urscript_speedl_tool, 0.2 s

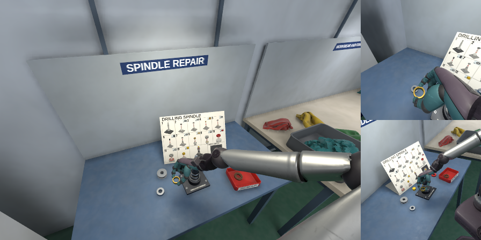R -18 591 370, -46 82 -33, -58 0 81, 18, tips 16 23 124, 15 66 125, 7 45 63, -10 41 57, -21 41 52. Base. Camera 765, 0 58 81, 100 0 0

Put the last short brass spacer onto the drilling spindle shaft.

speedl(in_tool([0.007, 0.021, -0.221, -0.16, -0.02, 0.21]), a=5)
rq_move(249)
set_thumb([0.005, 0.017, -0.007])
set_index([0.003, -0.016, -0.010])
set_middle([0.000, 0.000, 0.000])
set_ring([0.000, 0.000, 0.000])
set_little([0.000, 0.000, 0.000])
set_base([0.000, 0.000, 0.00])
